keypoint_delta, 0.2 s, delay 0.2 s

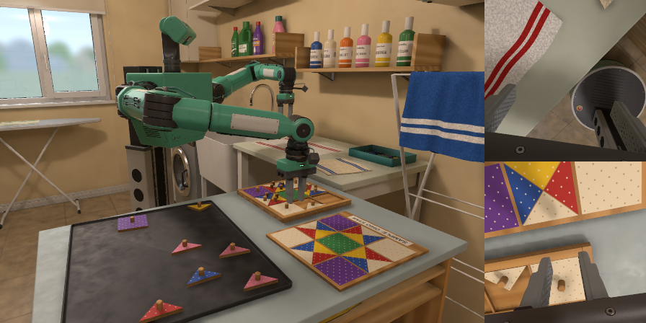R 155 360 902, -1 100 -1, -87 -1 -49, 31. L 213 218 1611, 0 100 0, -50 0 -87, 110. Base. Camera 439, 0 26 96, 100 1 0

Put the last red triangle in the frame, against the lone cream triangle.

R424496406499500501498500503 L500500500500500500500500500 B500500500
